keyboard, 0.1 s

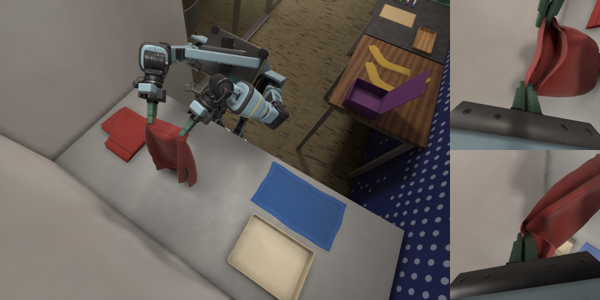R -246 642 418, -6 51 -86, 23 84 49, 3. L -124 632 360, -63 51 -59, 24 84 48, 4. Base. Camera 1907, 3 90 43, 100 -4 0

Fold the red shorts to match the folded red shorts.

R> a2 r7 s4 k1 L> a2 r6 s5 k1 x4
